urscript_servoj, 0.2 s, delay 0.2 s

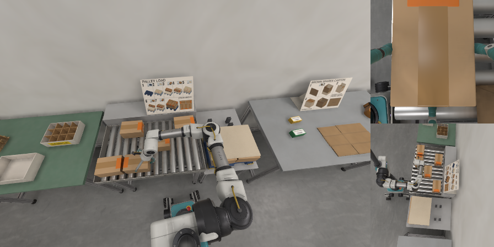R joints 86 10 -98 92 -97 56 -61, 443 234 67, 5 42 -91, 81 -55 -21, 124, tips 0 -70 199, 62 38 200, -53 31 200. Torso joints 346. Base. Head -12 57. Camera 81 -18 1064, 53 -11 -84, -21 -98 0
servoj([1.4965, 0.1755, -1.7098, 1.6002, -1.6922, 0.9848, -1.0603])
rq_move(75)
set_thumb([0.000, -0.070, 0.199])
set_index([0.062, 0.038, 0.200])
set_middle([-0.053, 0.031, 0.200])
set_torso([0.346])
set_base([0.000, 0.000, 0.0000])
set_head([-0.2091, 0.9931])

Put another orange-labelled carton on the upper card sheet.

servoj([1.5343, 0.1836, -1.6782, 1.6212, -1.6560, 1.0187, -1.0543])
rq_move(98)
set_thumb([0.000, -0.033, 0.198])
set_index([0.015, 0.007, 0.196])
set_middle([-0.010, 0.006, 0.193])
